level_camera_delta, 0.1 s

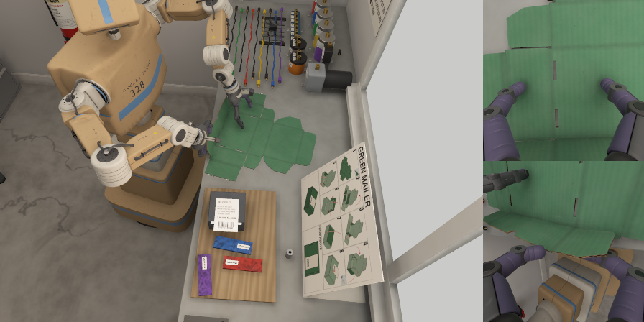R -110 1053 778, 24 81 53, -20 57 -79, 43, tips 0 -30 130, 0 29 131. L 37 1084 928, 39 92 -12, -29 0 -96, 101, tips 0 58 145, 0 -59 146. Base. Camera 1101, 1 84 54, 100 -2 0

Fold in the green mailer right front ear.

R527494498500500500499t500500500i500500500 L499513502502501501497t500499501i500503501 B500500500
